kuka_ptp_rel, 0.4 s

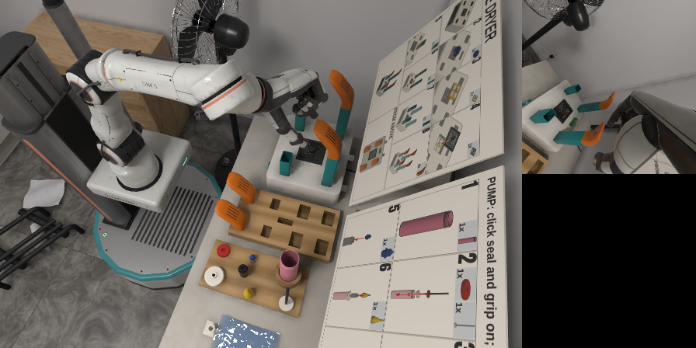R joints 13 10 63 -104 -101 103, 656 26 330, 55 1 -83, 2 100 3, 40, tips 22 24 177, 22 109 178, 9 62 102, -14 58 89, -31 56 79. Torso joints 280. Base. Camera 731 -470 979, -19 46 -87, 95 30 -4

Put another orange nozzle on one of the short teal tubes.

PTP_REL {A1 8.23, A2 -9.64, A3 18.60, A4 2.27, A5 0.16, A6 -11.90}
GRIP(40.7)
SET_thumb({thumb_x -1.1, thumb_y 0.0, thumb_z 0.0})
SET_middle({middle_x 0.0, middle_y -0.8, middle_z 2.3})
SET_ring({ring_x -0.1, ring_y 0.3, ring_z 4.3})
SET_little({little_x -0.7, little_y 0.1, little_z 3.9})
